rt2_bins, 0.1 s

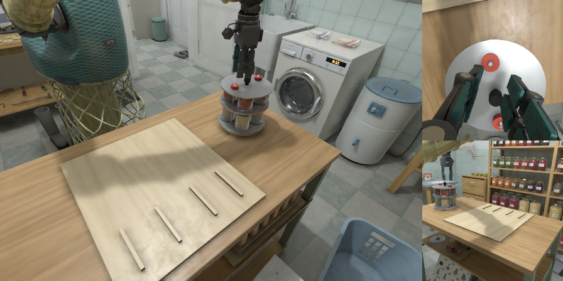R 840 61 246, 0 1 -100, -74 67 0, 36. Base. Camera 1171 -624 565, -41 64 -65, 82 57 3

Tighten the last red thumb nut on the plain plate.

0 126 122 125 126 128 141 174 128 128 128
